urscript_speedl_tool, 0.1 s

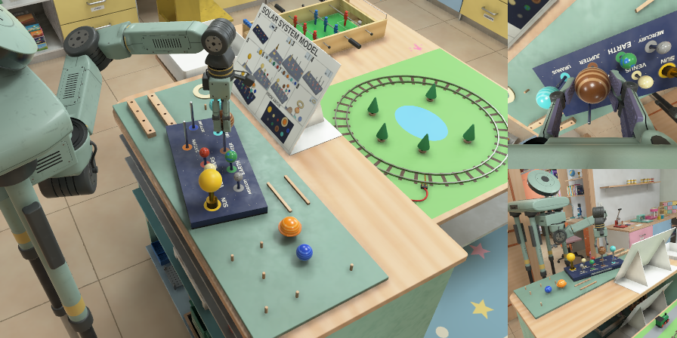R -85 874 1121, 0 100 0, -7 0 -100, 54. Base. Camera 1029, 0 69 73, 100 0 0

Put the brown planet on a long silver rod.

speedl(in_tool([0.000, 0.000, 0.000, 0.00, 0.00, 0.00]), a=5)
rq_move(111)
set_base([0.000, 0.000, 0.00])
